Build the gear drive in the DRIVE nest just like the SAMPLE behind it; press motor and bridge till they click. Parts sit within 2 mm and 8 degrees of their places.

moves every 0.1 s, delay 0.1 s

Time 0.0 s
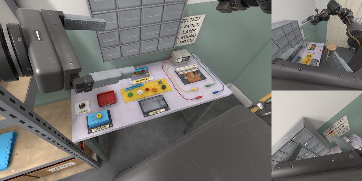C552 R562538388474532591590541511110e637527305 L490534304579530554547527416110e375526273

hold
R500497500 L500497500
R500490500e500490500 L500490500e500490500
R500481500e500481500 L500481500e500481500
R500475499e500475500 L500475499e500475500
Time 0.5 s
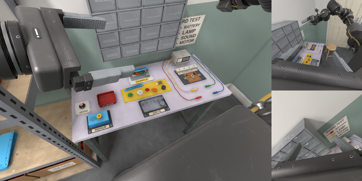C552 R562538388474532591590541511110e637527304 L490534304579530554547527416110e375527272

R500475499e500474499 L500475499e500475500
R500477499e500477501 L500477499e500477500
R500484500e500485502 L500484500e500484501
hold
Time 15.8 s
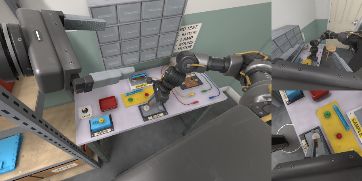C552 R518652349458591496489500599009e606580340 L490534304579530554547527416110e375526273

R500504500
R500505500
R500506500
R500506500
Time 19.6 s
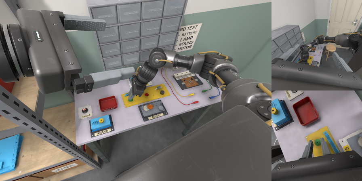C552 R488655362456590497494500600026e578587350 L490535304579530554547527416110e375526273

R500506500
R500512500
R500516500
R500514500
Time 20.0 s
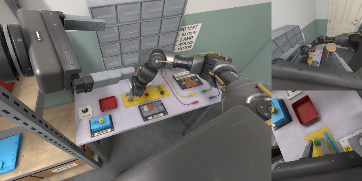C552 R489658362456590497494500600026e578589349 L490534304579530554547527416110e375526273

R500508500
hold
R500500500
R500500500500500500474
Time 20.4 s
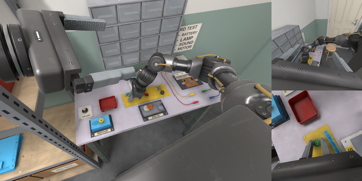C552 R489661362456590497494500600026e578590349 L490534304579530554547527416110e375526273

hold
hold
hold
hold
hold
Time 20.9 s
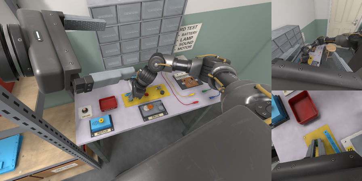C552 R489661362456590497494500600009e578590349 L490534304579530554547527416110e375526273

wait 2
R500490500
R501481499
R506477498
R513480495
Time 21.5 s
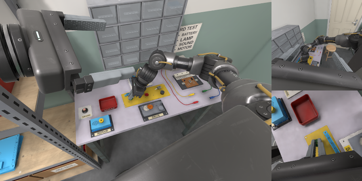C552 R489656362456590498495500600009e579588350 L490534304579530554547527416110e375526273

R525482492500499500500
R536484488
R545491484500498500500
R549498482500497500500
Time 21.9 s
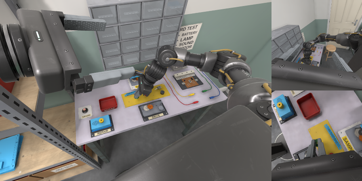C552 R500650358456590498494500600009e587584348 L490535304579530554547527416110e375526272

R548502482499497500500
R545503484499498500500
R535502488
R523501492500499500500
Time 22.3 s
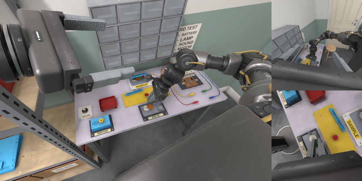C552 R518650352456590496491500600009e605579340 L490534304579530554547527416110e375526273

R511500496
R504501498
hold
hold
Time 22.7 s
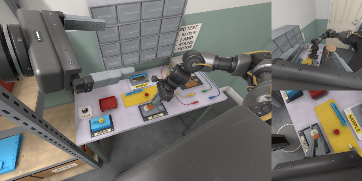C552 R523650350456590495490500599009e611577337 L490534304579530554547527416110e375526273

hold
R500500500
R500502501
R500504501
R500504500
R500504500
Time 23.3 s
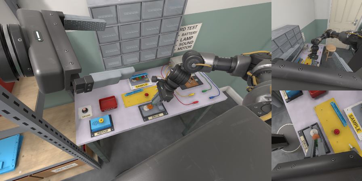C552 R523651350456590495490500599009e611578337 L490534304579530554547527416110e375526273

R500503500
R500504500
R500505500
R500506500
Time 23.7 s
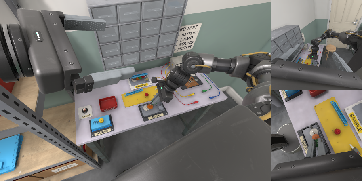C552 R523653350456590495490500599009e611578337 L490534304579530554547527416110e375526273

R500506500
R500506500
R500506500
R500506500
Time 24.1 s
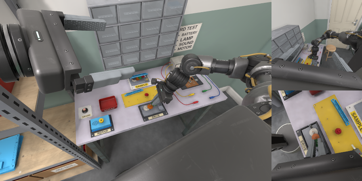C552 R523655350456590495490500599009e610579336 L490534304579530554547527416110e375526273

R500506500
R500506500
R500506500
R500505500
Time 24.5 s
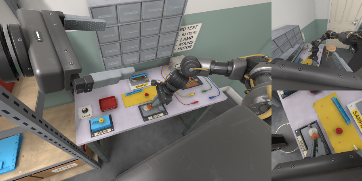C552 R522658350456590495490500599009e610581336 L490534304579530554547527416110e375526273

hold
hold
R500500500
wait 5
R500500500500500500513
hold
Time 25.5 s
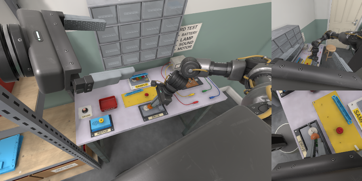C552 R523659350456590495490500599009e610581336 L490534304579530554547527416110e375526273

hold
hold
R500497500
R500491499
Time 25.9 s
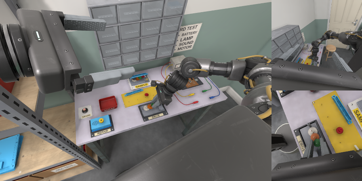C552 R523659350456590495490500599022e610581336 L490534304579530554547527416110e375526273

R500486500
R500484500
R499487503500501500500
R496491510500504499500
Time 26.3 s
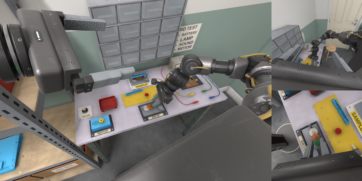C552 R523655350456590495490500599022e610579336 L490534304579530554547527416110e375526273

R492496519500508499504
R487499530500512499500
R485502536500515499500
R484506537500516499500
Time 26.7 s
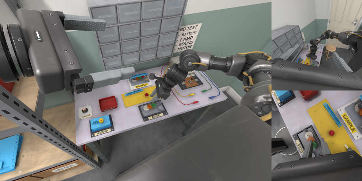C552 R520652357457590500500500600026e607579339 L490534304579530554547527416110e375526273

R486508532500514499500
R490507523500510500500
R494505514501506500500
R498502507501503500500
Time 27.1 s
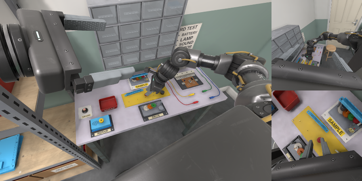C552 R514655370458591507518501598026e600583343 L490534304579530554547527416110e375526272

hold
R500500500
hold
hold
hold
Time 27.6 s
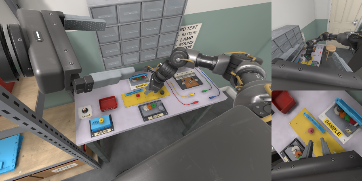C552 R514656372458590509521500598026e599583343 L490534304579530554547527416110e375526273

R493500499
R484499498
R474499497500500501500
R470499496
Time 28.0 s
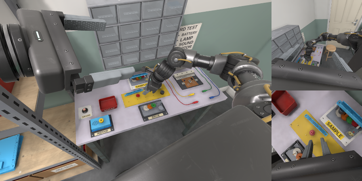C552 R508655371458590509521500598026e594585345 L490534304579530554547527416110e375526273

R474500496
R481499497
R490500499
R496500500500500501500
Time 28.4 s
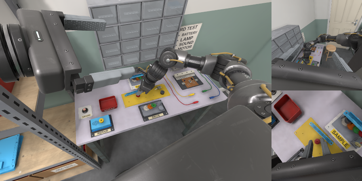C552 R501655370458590509521500598026e589587347 L490534304579530554547527416110e375526273

hold
hold
hold
R500506499
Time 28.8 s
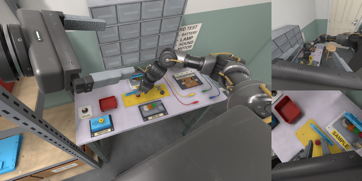C552 R500655370457590509521500598026e588587347 L490534304579530554547527416110e375526273

R501512500
R501516500
R500513501
R500508500
